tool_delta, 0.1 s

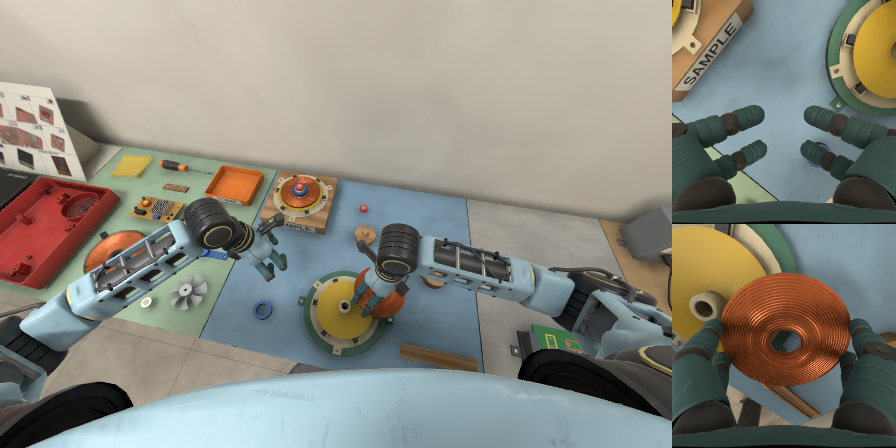R 107 593 191, 1 100 0, 78 -1 62, 112, tips 19 -64 131, 19 68 130, -19 67 130, -19 -65 131. L -149 556 266, 29 94 18, 52 1 -86, 30, tips 19 23 109, 19 -23 109, -19 -23 109, -19 23 109. Base. Head -4 57. Camera 672, 0 84 54, 100 0 0

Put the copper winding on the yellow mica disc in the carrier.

R522437503501500500489t500515504i500476506m500477506r500522505 L500500500500500500499t500500500i500500500m500500500r500500500 B500500500 E501500
